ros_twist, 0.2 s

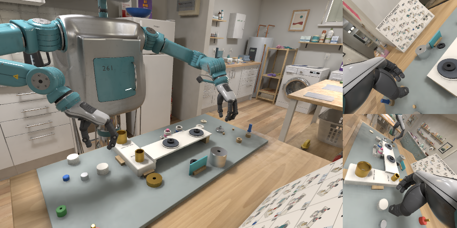R 409 -234 122, 2 2 -100, 71 70 2, 48, tips 15 15 125, 24 78 126, 6 78 126. L 554 255 127, 4 -1 -100, -96 29 -4, 26, tips 15 -26 124, 23 -67 126, 7 -67 125. Base. Camera 898 -439 436, -63 67 -39, 71 70 5

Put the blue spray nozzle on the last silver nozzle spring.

right_twist: {linear: {x: 0.000, y: 0.000, z: 0.000}, angular: {x: 0.00, y: 0.00, z: 0.00}}
right_gripper: {position: 0.049}
right_thumb: {thumb_x: 0.000, thumb_y: 0.000, thumb_z: 0.000}
right_index: {index_x: 0.000, index_y: 0.000, index_z: 0.000}
right_middle: {middle_x: 0.000, middle_y: 0.000, middle_z: 0.000}
left_twist: {linear: {x: 0.124, y: 0.197, z: -0.005}, angular: {x: 0.00, y: 0.00, z: 0.04}}
left_gripper: {position: 0.026}
left_thumb: {thumb_x: 0.000, thumb_y: 0.000, thumb_z: 0.000}
left_index: {index_x: 0.000, index_y: 0.000, index_z: 0.000}
left_middle: {middle_x: 0.000, middle_y: 0.000, middle_z: 0.000}
cmd_vel: {linear: {x: 0.000, y: 0.000}, angular: {z: 0.00}}
